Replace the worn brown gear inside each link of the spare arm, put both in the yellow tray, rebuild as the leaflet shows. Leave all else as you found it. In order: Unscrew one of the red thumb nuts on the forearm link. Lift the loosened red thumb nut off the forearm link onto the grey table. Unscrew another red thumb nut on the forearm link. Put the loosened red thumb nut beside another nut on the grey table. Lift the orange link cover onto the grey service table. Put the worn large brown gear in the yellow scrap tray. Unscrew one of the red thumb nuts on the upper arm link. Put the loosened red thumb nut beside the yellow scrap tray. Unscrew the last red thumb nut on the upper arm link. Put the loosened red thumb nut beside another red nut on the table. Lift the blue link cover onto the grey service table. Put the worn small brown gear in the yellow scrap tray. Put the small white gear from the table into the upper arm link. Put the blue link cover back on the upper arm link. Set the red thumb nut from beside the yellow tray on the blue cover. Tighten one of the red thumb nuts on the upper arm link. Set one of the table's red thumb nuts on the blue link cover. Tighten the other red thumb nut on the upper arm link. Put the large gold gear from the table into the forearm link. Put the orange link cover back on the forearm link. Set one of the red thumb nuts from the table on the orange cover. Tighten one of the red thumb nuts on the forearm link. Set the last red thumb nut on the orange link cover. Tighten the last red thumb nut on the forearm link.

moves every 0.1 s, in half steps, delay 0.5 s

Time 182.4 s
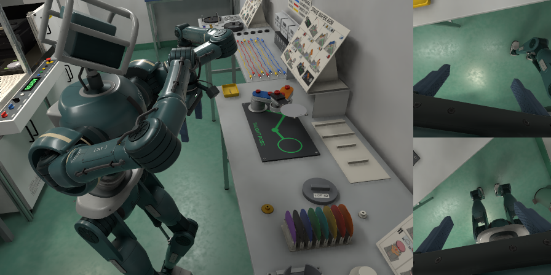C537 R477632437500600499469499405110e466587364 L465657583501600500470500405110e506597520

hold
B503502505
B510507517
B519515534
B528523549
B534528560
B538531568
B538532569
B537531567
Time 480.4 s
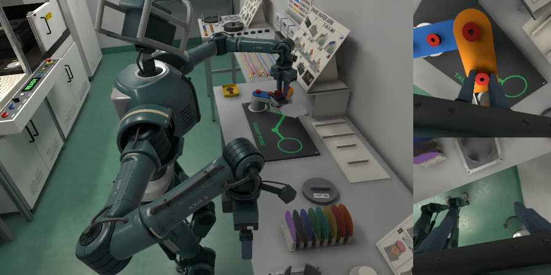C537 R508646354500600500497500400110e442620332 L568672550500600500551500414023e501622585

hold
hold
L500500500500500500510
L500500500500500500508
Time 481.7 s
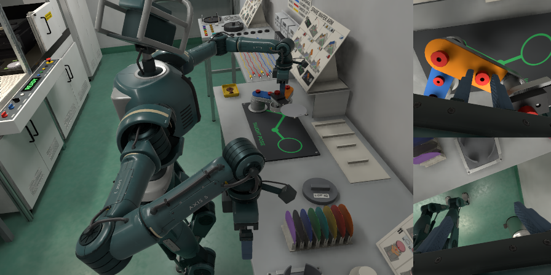C537 R508646354500600500497500400110e442620332 L568672550500600500479500402031e501622585

L500502500499388501500
L500500500500390500500
L500500500500390500500
L500500500500388500500
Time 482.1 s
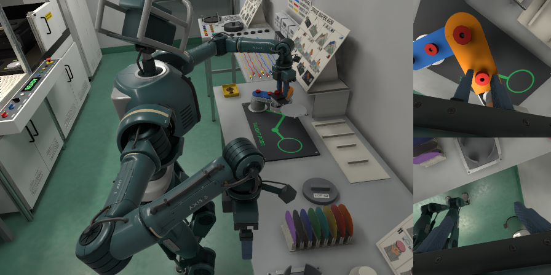C537 R508646354500600500497500400110e442620332 L568672550500600501552500415031e501622585

L500500500500390500500
L500500500500388500500e499496501
L500500500499388501500
L500498500499388501500
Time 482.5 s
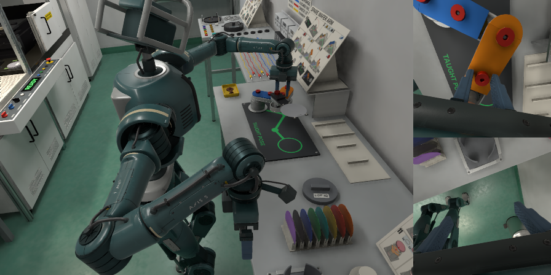C537 R508646354500600500497500400110e442620332 L568672550500600500598500480031e501622585

L500500500500388500500
L500500500501390501500
L500500500500388500500
L500500500500390500500e499496501
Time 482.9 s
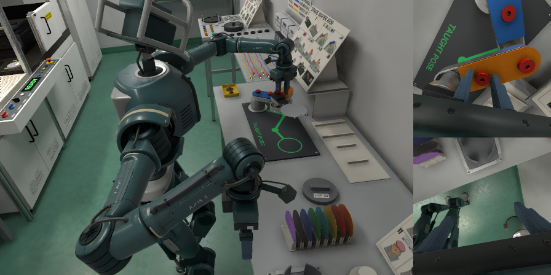C537 R508646354500600500497500400110e442620332 L568672550500600500587500549031e501622585

L500500500499390501500
L501500501499388501500
L500500500500390500500
L500500500501388501500
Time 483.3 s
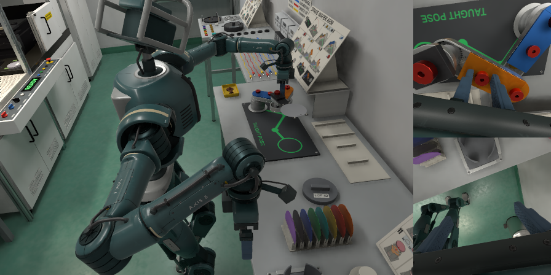C537 R508646354500600500497500400110e442620332 L568672550500600500513500599031e501622585

L500500500500388503500
L500500500499388501500
L500500500500388500500e499496501
L500500500500390500500
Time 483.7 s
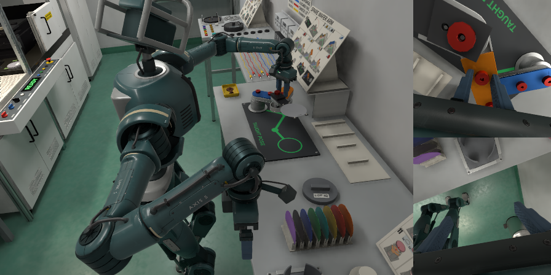C537 R508646354500600500497500400110e442620332 L568672550500600500437500578031e501622585

L500500500500390500500
L500500500499414501500
L500500500499456501500
hold
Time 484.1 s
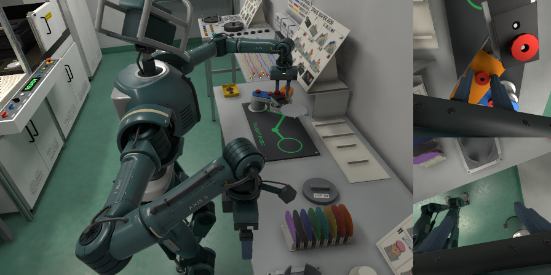C537 R508646354500600500497500400110e442620332 L568672550500600500401500517031e501623585

hold
L500500500500500500479
hold
hold
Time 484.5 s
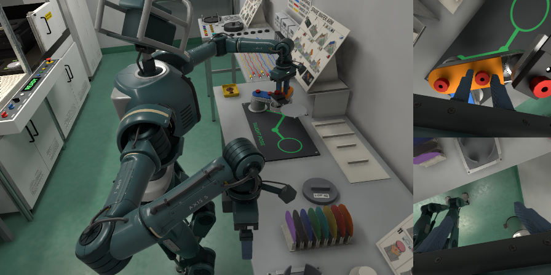C537 R508646354500600500497500400110e442620332 L568672550500600500422500437031e501623585

hold
L500500500501526499500
L500500500501568499500
L500500500501600499500
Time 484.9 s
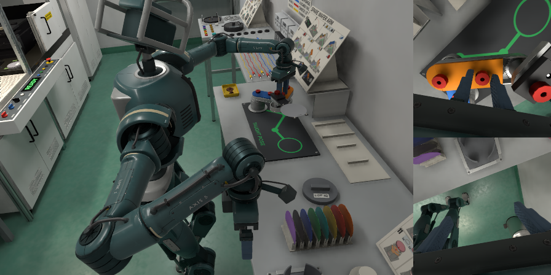C537 R508646354500600500497500400110e442620332 L568672550500600500426500433027e501623585

L500500500501610499500
L500500500501610499500e499494501
L500500500501610499500
L500500500500612497500
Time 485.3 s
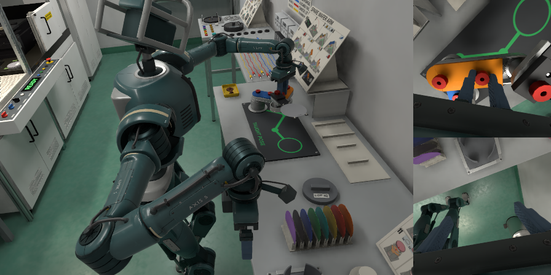C537 R508646354500600500497500400110e442620332 L568672550500600500422500438023e501623585

L500500500499612499500
L500500500499614499500
L500500500499610499500
L500500500499610499500
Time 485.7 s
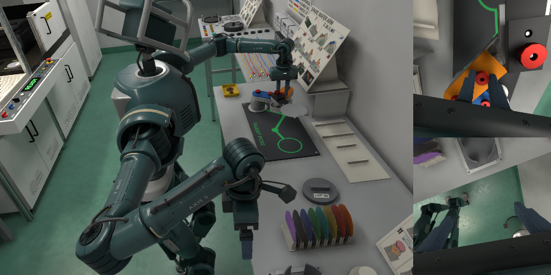C537 R508647354500600500497500400110e442620332 L568672550500600500400500509023e501622585

L500500500499612499500e499494501
L500500500499610499500
L500500500499610499500
L500500500499610499500
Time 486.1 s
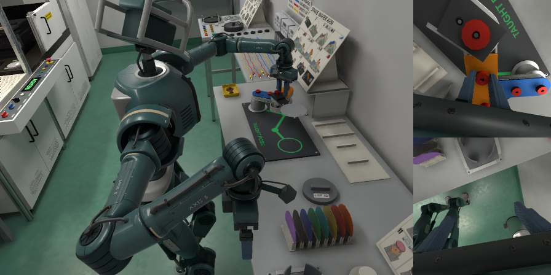C537 R508646354500600500497500400110e442620332 L568672550500600500440500580023e501622585

L500500500499610499500
L500500500499612499500
L500500500500612500500
L500500500501612499500
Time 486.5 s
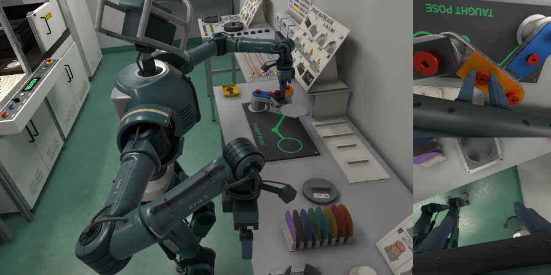C537 R508646354500600500497500400110e442620332 L568672550500600501516500599023e502622585

L500500500500610497500e497494503
L500500500499612499500
L500500500499612499500
L500500500500612497500
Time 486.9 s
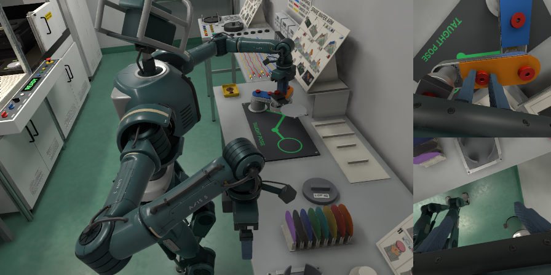C537 R508646354500600500497500400110e442620332 L568672550500600500583500556023e501622585

L500500500500612497500
L500500500499612499500
L500500500500612500500
L500500500500610500500e499494501
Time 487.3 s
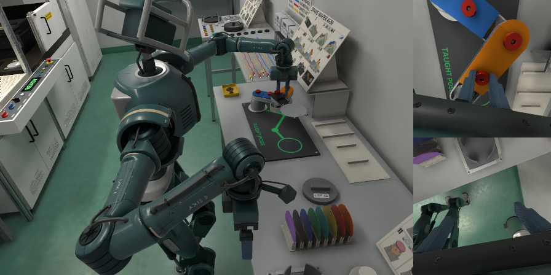C537 R508647354500600500497500400110e442620332 L568672550500600500599500488023e501622585

L500500500499610499500
L500500500499586499500
L500500500500542500500
hold
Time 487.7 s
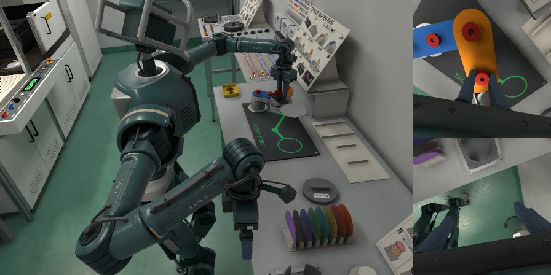C537 R508646354500600500497500400110e442620332 L568672550500600500550500413023e501622585

hold
L500500500500500500510
L500500500500500500508
hold
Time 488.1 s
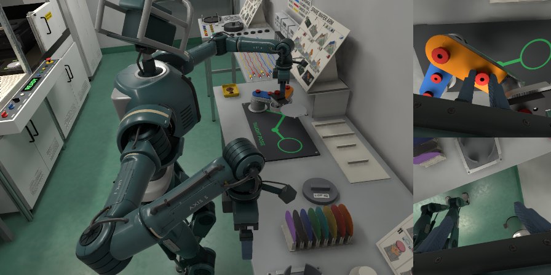C537 R508647354500600500497500400110e442620332 L568672550500600500483500402023e501621585

hold
L500500500500494500500
L500500500500460500500
L500500500500424500500
